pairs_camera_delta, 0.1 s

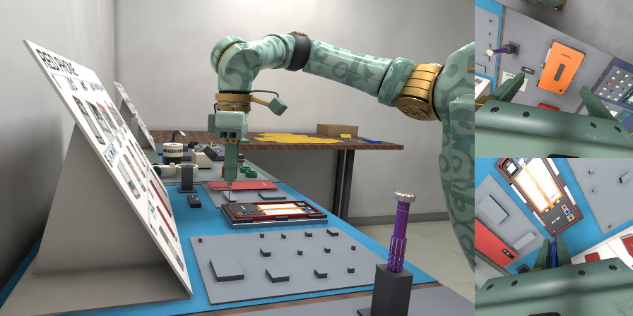R -12 31 641, -4 98 17, -13 17 -98, 13. L 231 -29 147, -4 98 18, 40 18 -90, 110. Base. Camera 221, 5 -98 -18

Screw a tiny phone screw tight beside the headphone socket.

R: position x=+1 y=+1 z=+0 rotation rx=-1.1 ry=+23.6 rz=+4.1 grip=-13 | L: position x=+0 y=+0 z=+0 rotation rx=+0.0 ry=+0.0 rz=+0.1 | base forward=+0 left=+0 turn_left=+0.0
